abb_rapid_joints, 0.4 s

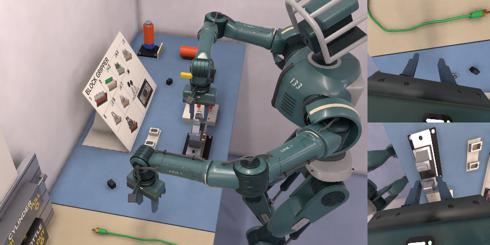R joints 96 21 -90 102 -84 91 3, 410 -28 167, 0 1 -100, 98 -21 -1, 37. L joints 95 38 -106 64 99 -80 81, 581 299 90, -1 0 -100, 83 -56 -1, 46. Torso joints 409. Base. Camera 498 1096 1161, -2 -74 -67, -100 2 2
T_ROB_R: MoveAbsJ [96.1,21.3,-89.5,102.2,-83.6,91.0,3.4], vmax, fine, tool0;
T_ROB_R: g_MoveTo 37.2;
T_ROB_L: MoveAbsJ [94.5,38.2,-105.9,64.3,99.1,-80.2,80.9], vmax, fine, tool0;
T_ROB_L: g_MoveTo 45.7;
Set_torso [408.6];
Set_base [0.0,0.0,0.0];

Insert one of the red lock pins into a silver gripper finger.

T_ROB_R: MoveAbsJ [98.6,22.4,-86.9,102.9,-80.7,93.0,3.5], vmax, fine, tool0;
T_ROB_R: g_MoveTo 36.3;
T_ROB_L: MoveAbsJ [94.6,38.3,-105.9,64.5,99.1,-80.2,81.0], vmax, fine, tool0;
Set_base [-0.2,0.1,0.0];
